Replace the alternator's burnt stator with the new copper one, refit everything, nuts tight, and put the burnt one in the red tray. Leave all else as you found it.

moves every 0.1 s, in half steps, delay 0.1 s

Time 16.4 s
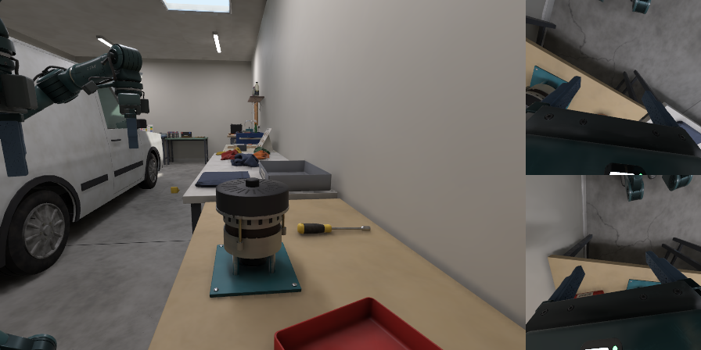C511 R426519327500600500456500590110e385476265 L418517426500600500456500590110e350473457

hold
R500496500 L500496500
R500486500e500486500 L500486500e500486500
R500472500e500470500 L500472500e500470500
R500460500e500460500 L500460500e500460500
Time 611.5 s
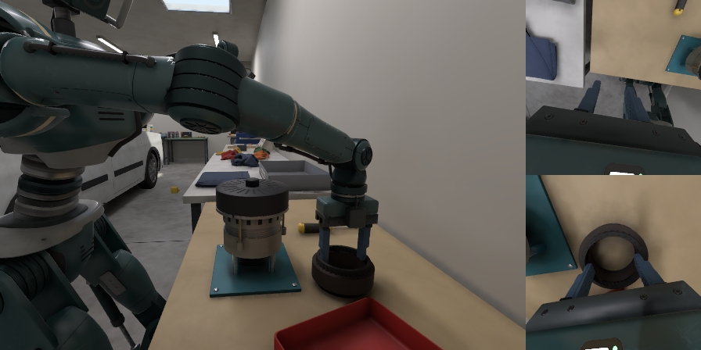C511 R545570377500600500598500518071e488492333 L474495491500600500503500400045e418471532

R500494500
R500482500
R500466500
R502444501
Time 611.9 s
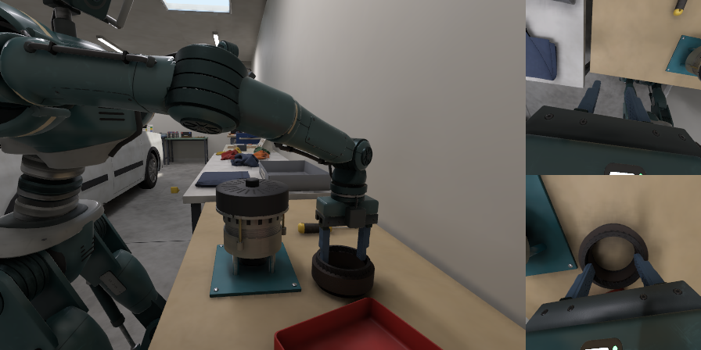C511 R545569376499600500598501518071e488491332 L474495491500600500504500400045e418471532

R500428500
R497416480500502500500
R495414454500506500500e491446453
R491442416500514500500
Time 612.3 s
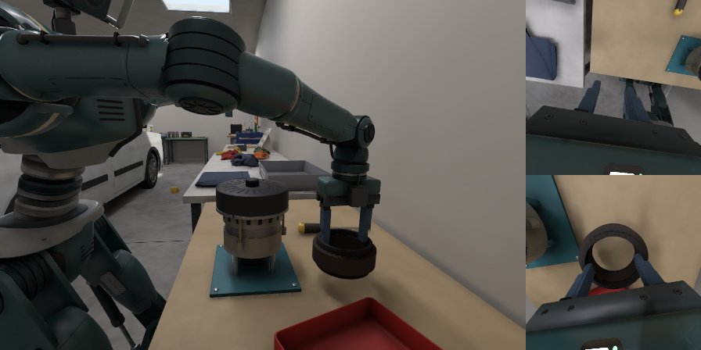C511 R545555374499600500599501517071e487482326 L474495491500600500504500400045e418471532

R486480392500518500500
R486500379500518500500
R487500378501518498500
R486496382500518500500
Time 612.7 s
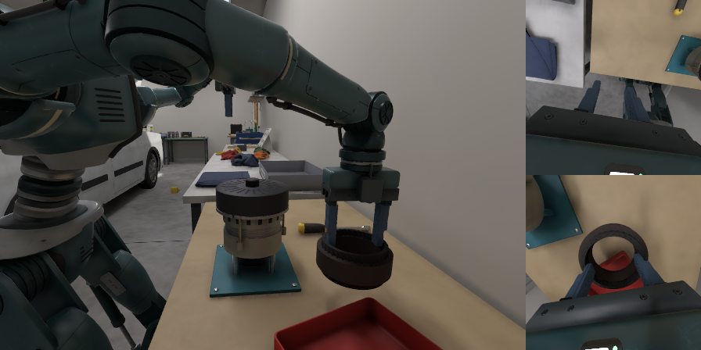C511 R543552350500600500600500504071e480480308 L474494491500600500503500400045e419471532

R485498381500520500500
R487498385498518499500
R488498393498516499500e465494453
R490496417500512500500
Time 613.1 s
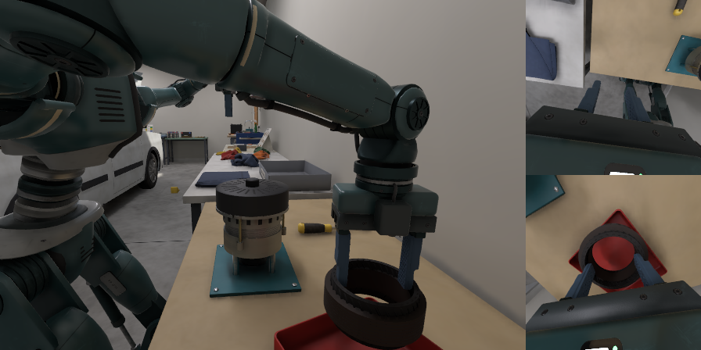C511 R540554322500600500599500489071e471481295 L474494491500600500503500400045e418471532

R494494448500510500500
R497494478
hold
R500490500
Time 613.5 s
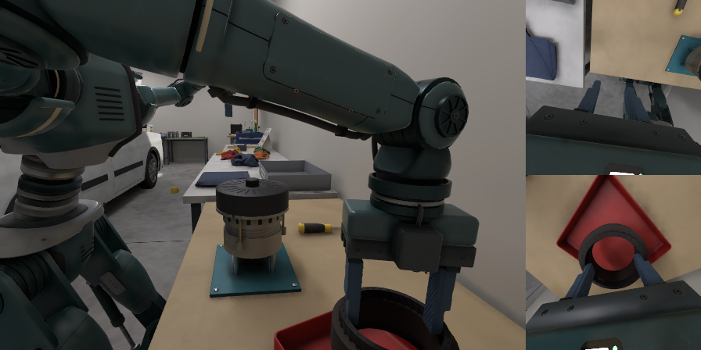C511 R540554315500600500599500485071e469481292 L474495491500600500503500400045e418471532

hold
hold
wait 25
R502514504
R504538508
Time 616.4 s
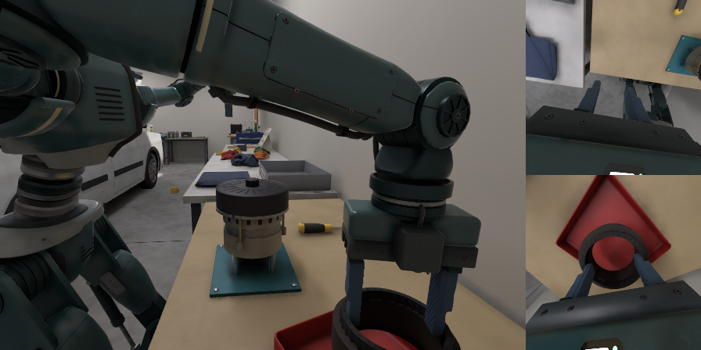C511 R540556315500600500599500485071e470482293 L474494491500600500503500400045e418471532

R506548509
R507542508
R504528505
R500516503
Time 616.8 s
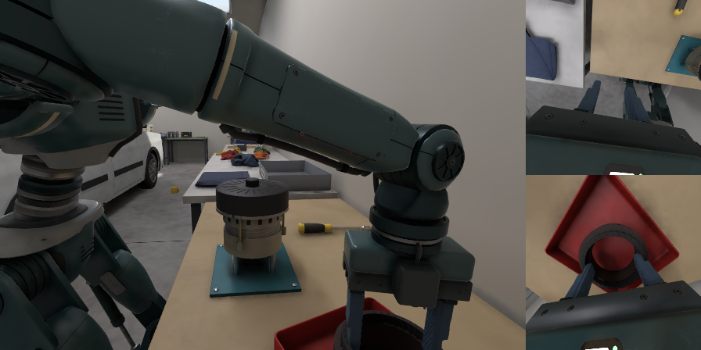C511 R541566316500600500599500485071e472487296 L474495491500600500504500400045e418471532

R500510500
R500508500
R499502502
hold
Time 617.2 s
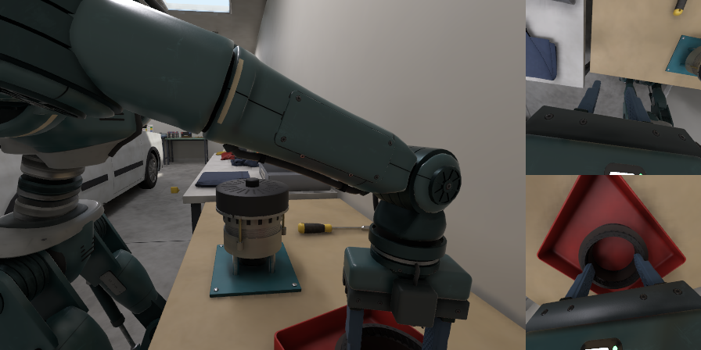C511 R541569316500600500599500485071e473488297 L474495491500600500503500400045e418471532

hold
hold
R499502502500500500490
hold
hold
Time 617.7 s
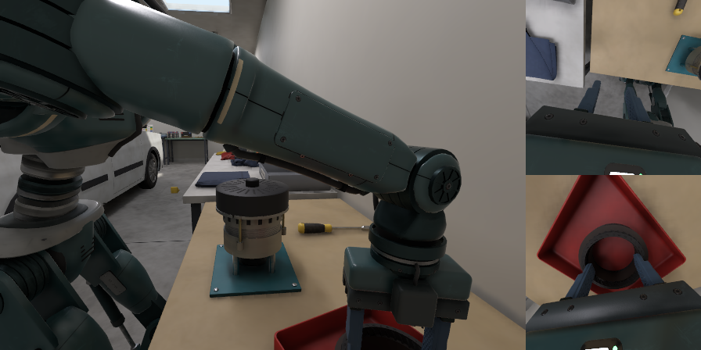C511 R541569317500600500599500485061e473488297 L474495491500600500504500400045e418471532

hold
hold
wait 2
R500478500
R500452500500500500519
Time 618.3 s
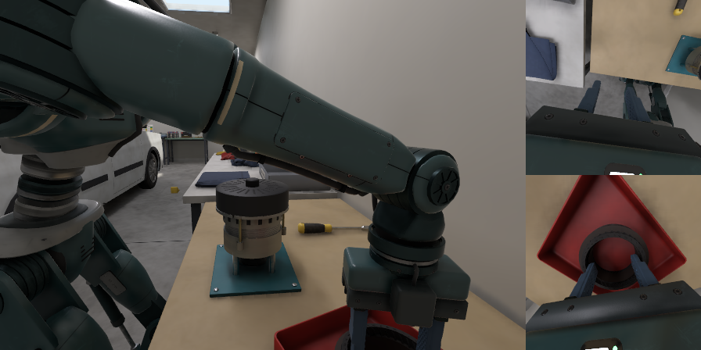C511 R541568317500600500599500485061e472487296 L474495491500600500504500400045e418471532

R500426500
R498410499
R500396500
R500394500e494454495
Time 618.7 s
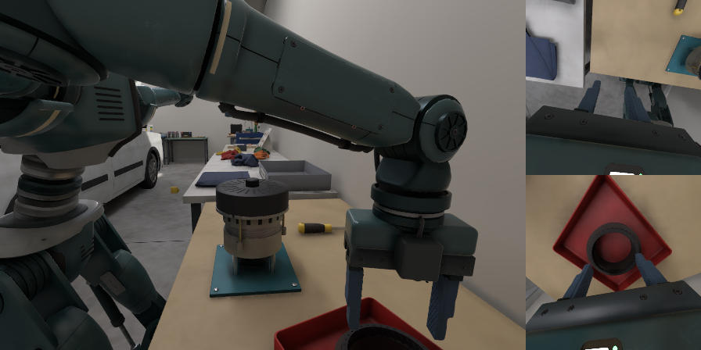C511 R541549316500600500599500485080e470480293 L474495491500600500503500400045e418471532

R500400503e493452500
R500410503e494464501
R500432500e499478502
R500454500e500484503
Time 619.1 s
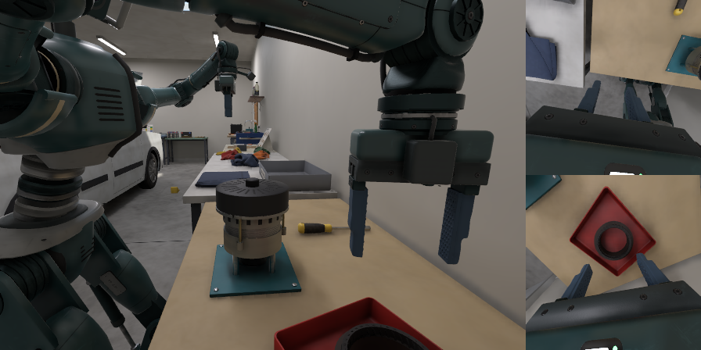C511 R541530317500600500599500484080e469472293 L474494491500600500503500400045e418471532

R500478500e500490503
hold
hold
hold
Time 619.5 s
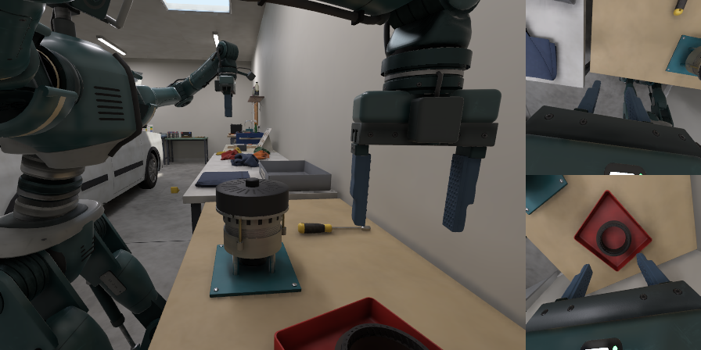C511 R541527317500600500599500484080e469471294 L474495491500600500504500400045e418471532

hold
hold
hold
hold
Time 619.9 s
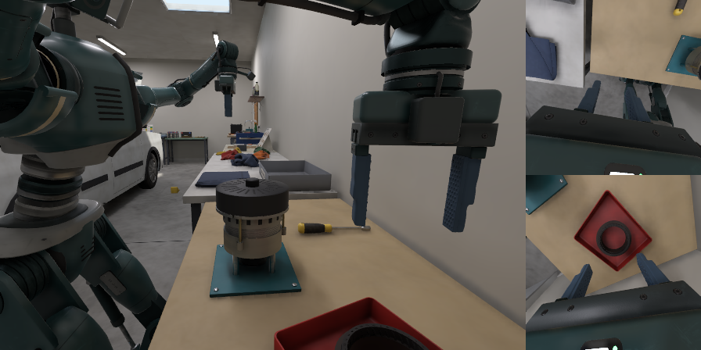C511 R541527317500600500599500484080e469471294 L474495491500600500504500400045e418471532

hold
hold
hold
hold
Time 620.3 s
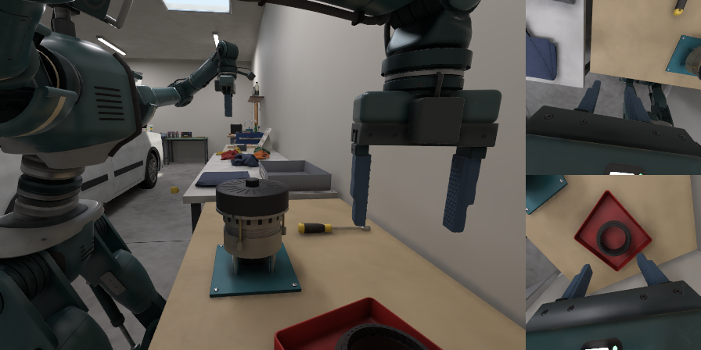C511 R541527317500600500599500484080e469471294 L474495491500600500503500400045e418471532

done
